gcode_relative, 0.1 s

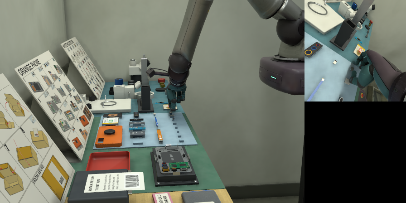R 446 -175 18, 0 0 -100, 1 -100 0, 11, tips 18 28 106, 18 65 108, 6 44 74, -10 40 66, -22 39 59. Base. Camera 589 1148 406, -5 -97 -25, -100 6 -2

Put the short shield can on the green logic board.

G91 G1 X0.9 Y0.6 Z-2.7 A0.6 B0.3 C0.0 S11.2
